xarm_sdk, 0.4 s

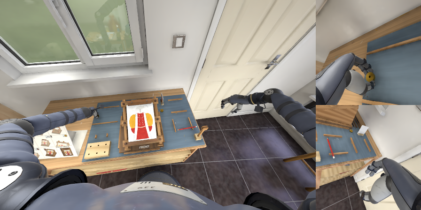R 582 -415 987, 0 0 -100, 59 81 0, 49, tips 15 15 124, 23 79 126, 6 79 125, -10 40 67, -21 39 60. L 529 553 822, 1 1 -100, -78 -63 -1, 20, tips 15 -28 124, 24 -63 126, 6 -63 125, -10 -40 59, -21 -39 53. Base. Head 6 52. Camera 125 8 1559, 61 6 -79, 11 -99 0
right.set_servo_cartesian([582.2, -415.2, 987.4, 179.8, 0.1, 143.8])
right.set_gripper_position(435)
right.move_thumb(14.6, 14.7, 124.3)
right.move_index(23.4, 78.8, 125.5)
right.move_middle(6.1, 79.0, 125.3)
right.move_ring(-10.0, 40.2, 66.6)
right.move_little(-20.9, 39.4, 60.0)
left.set_servo_cartesian([529.0, 552.8, 821.6, -179.5, 0.0, -51.2])
left.set_gripper_position(175)
left.move_thumb(14.7, -28.0, 124.3)
left.move_index(24.0, -62.9, 125.5)
left.move_middle(6.2, -62.7, 125.3)
left.move_ring(-9.6, -40.2, 58.7)
left.move_little(-21.1, -39.5, 53.1)
base.move(0.0, 0.0, 0.0)
head.move(6.0, 52.1)

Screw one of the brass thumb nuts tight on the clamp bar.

right.set_servo_cartesian([581.9, -415.3, 987.5, 179.8, 0.1, 143.8])
right.set_gripper_position(437)
right.move_thumb(14.5, 14.9, 124.3)
right.move_index(23.4, 79.0, 125.6)
right.move_middle(6.0, 79.4, 125.3)
right.move_little(-20.6, 39.4, 60.1)
left.set_servo_cartesian([536.6, 520.1, 853.8, -171.6, -9.7, -58.7])
left.set_gripper_position(52)
left.move_thumb(15.7, -34.8, 122.4)
left.move_index(23.0, -58.3, 124.6)
left.move_middle(6.2, -59.7, 124.3)
left.move_ring(-10.2, -42.1, 56.5)
left.move_little(-21.3, -41.3, 51.6)
base.move(0.0, 0.1, 0.0)
